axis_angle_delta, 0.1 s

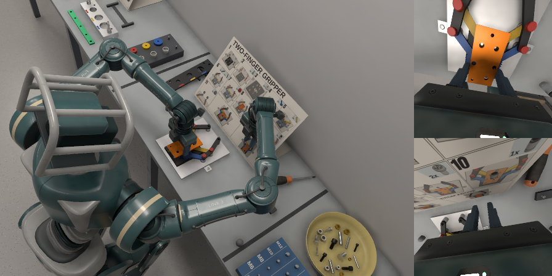R 550 -234 905, 1 -1 -100, -26 -97 1, 21. L 378 -56 863, 0 0 -100, -26 -97 0, 58. Base. Camera -166 -463 1995, 47 27 -84, 65 -75 13

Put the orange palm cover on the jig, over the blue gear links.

right position: 0.0 0.0 0.0
left position: 0.0 0.0 -0.5; rotation: -0.31 -0.95 0.01 0.1; gripper: 4.8
base: 0.0 0.0 0.0
